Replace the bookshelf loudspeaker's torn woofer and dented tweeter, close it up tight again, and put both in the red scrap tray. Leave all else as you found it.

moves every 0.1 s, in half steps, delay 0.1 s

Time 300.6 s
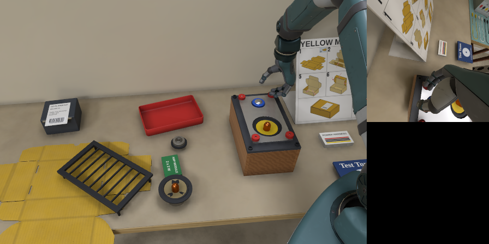C543 R569669468451580536565561454036t515521625i524572625m506572625e575556391

R505510503498616500500i502511501m500510503
R504500501500572500500
R503488497500528500500m501509502
R501490496i501508500
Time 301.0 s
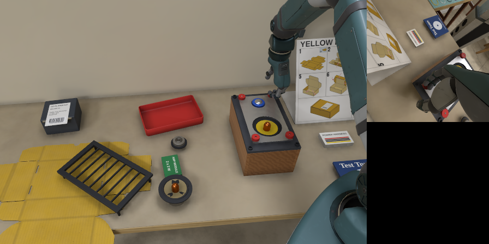C543 R571669470482580558525560424038t515521625i524574626m506574626e573556390

Ri500503500m500503500
Ri499495500m500494499
Ri499491500m499492498
R500500500500496500500i499492499m500493498
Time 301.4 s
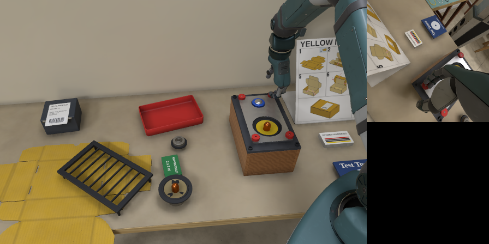C543 R571667469483580558522560423042t515521625i525579626m507578627e573554390

R500498498500456500500
R499500498500410500500
R497500497500386500500
R495500495500380500500
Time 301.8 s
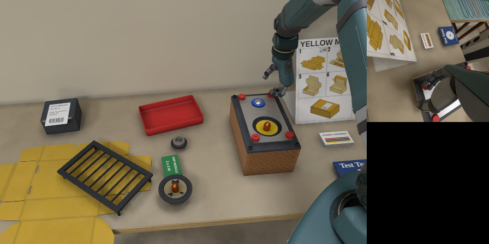C543 R570667469460580545553560440037t515521625i524572625m507573625e574554390

R497500495500378500500
R499500496500378500500
R500500494500378500500
R500500494500380500500
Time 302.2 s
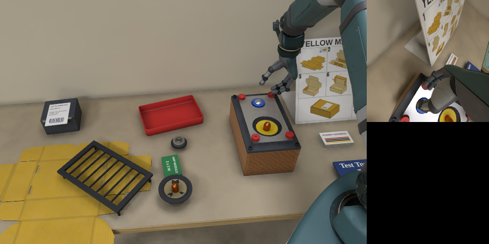C543 R569667466440580504580560495037t515521625i524572625m507573625e577556391

R501500494500380500500
R503500495502380500500
R505500497500378500500
R505500497500380500500
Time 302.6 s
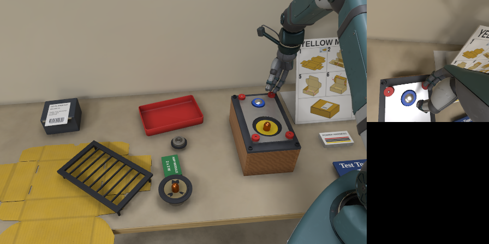C543 R570667463464580452547560564037t515521625i524572625m507573625e577559393

R504500499500378500500
R504500499500380500500
R504500501500380500500
R506500500500380500500
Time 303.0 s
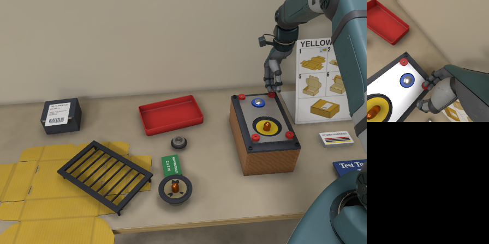C543 R573667462509580441488560579037t515521625i524572625m507573625e576563394

R506500501500378500500
R503500503500380500500
R503500505500380500500
R502500507500380500500
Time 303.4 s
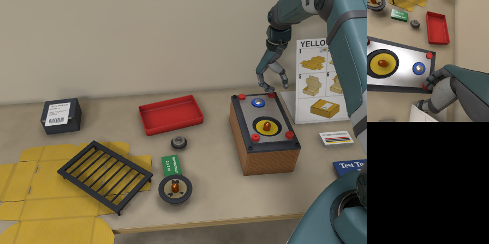C543 R576667464555580476427560532037t515521625i524572625m507573625e573564394

R500502506500380500500
R499506506500384500500
R501514504500424500500
R503520503500476500500
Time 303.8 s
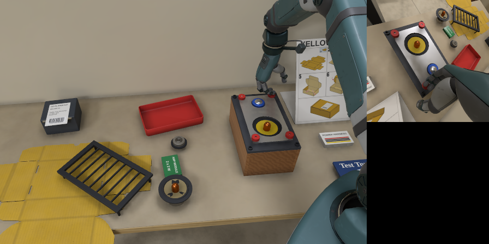C543 R576668467556580521425560473037t515521625i524572625m507573625e571561393

R504516499500540500500
R503510495500592500500
R503510495498616500500i500503501
R504508493498622500500m500503502
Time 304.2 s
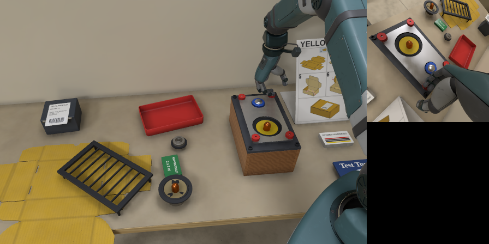C543 R576670466560580504420560496034t515521625i524570625m507570624e572563394

R502508492500624500500i500504501m500504502
R500508492500624500500i501505501m500505502
R500508494500624500500
R498510493500624500500i501506501m500506502
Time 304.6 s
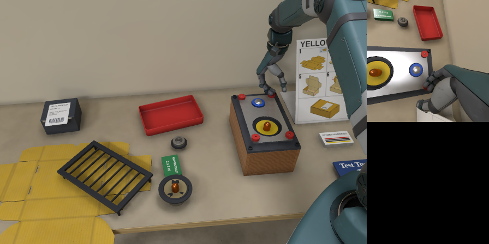C543 R575670463545580460440560553034t515521625i523570625m506570624e574565395

R495510495500622500500
R495510497498624501500i501507502
R494512499498624501500m499507503
R494514499498624501500i501508502
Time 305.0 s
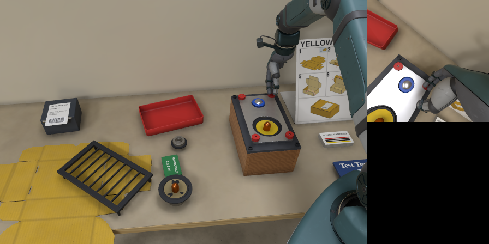C543 R572670462490580441513559579033t515521625i523569625m507570625e576564394

R494514500498622501500i502509501m499508503
R494514500498624501500i502510501
R493516502498624501500i502511501m500510503
R495516505496624501500i502511501
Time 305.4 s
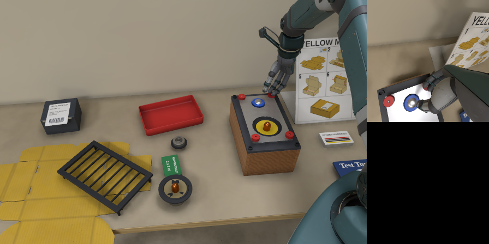C543 R569670464448580472570560540033t515521625i523569625m506569625e577560393

R497516505496622501500i502512501m500511503
R496516507498624501500
R498516508498624500500i502513501m501512503
R498518508498624500500
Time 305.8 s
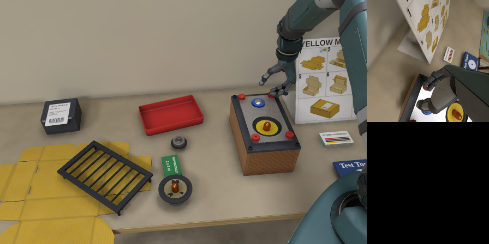C543 R569670467442580516577560479034t515521625i523570625m506570625e576557391

R500518506498624500500i502512501m501511502
R502520507500618500500
R500520506500578500500
Rm500510503
